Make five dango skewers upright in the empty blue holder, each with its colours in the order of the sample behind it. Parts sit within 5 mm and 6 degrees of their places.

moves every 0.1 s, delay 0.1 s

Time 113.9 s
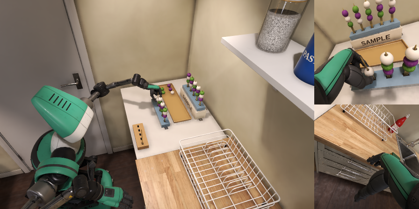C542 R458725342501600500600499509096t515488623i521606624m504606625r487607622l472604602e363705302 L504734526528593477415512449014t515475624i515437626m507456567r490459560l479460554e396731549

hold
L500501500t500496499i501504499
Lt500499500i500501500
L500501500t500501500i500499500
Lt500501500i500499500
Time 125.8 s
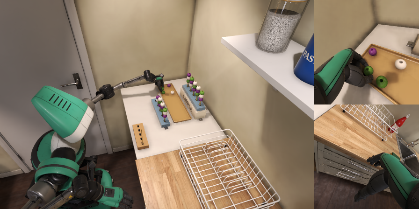C542 R458725342501600500600499509096t515488623i521606624m504606625r487607622l472604602e363706302 L512750579532594490467501406013t515472625i515432625m506457574r490460566l479461559e408732543

L500491500t501492498i501508498m500500497
L500482499i501507499m500500497r500500497l501500497
L498471494500502500500m500500497r500500497
L497463486500506500500m500500497l500500498
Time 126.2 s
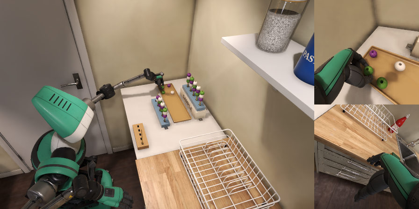C542 R458725342501600500600499509096t515488623i521606624m504606625r487607622l472604602e363706302 L512746579532594489467501406011t515471624i515434625m506457570r490460562l479461556e409731543

L494463475500511500500m500500497r500500497l500500498
L492469466500515500500
L491472461500517500500m500500497r500499498l500499498e491494505
L491473459500518500500e493493504
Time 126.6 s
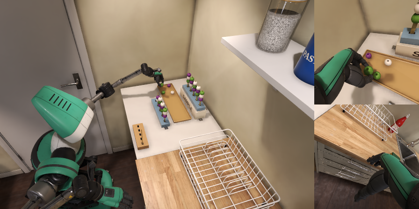C542 R458725342501600500600499509096t515488623i521606624m504606625r487607622l472604602e363706302 L510733569531594485454501411011t515471624i515434625m506457567r490460559l479461554e408727543

L490473459500519500500
L490473459499519501500m500499499r499499499l500499499
L491473459499518501500
L492473459499518500500
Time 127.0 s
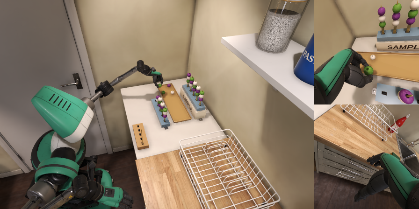C542 R458725342501600500600499509096t515488623i521606624m504606625r487607622l472604602e363706302 L505720550525594477430501428011t515471624i515434625m506456565r490459558l479459552e406725544

L493476464500516500500
L493480470500514500500
L495486478499510500500
L497490486499506500500
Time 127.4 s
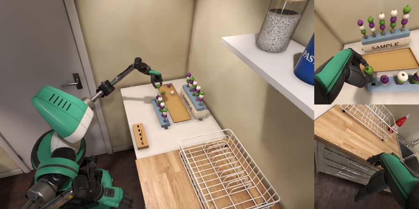C542 R458725342501600500600499509096t515488623i521606624m504606625r487607622l472604602e363706302 L502711535519594472416501445012t515471624i515434625m506456565r490458558l478459552e409723543

L499495493500503500500
hold
hold
hold
L500500492
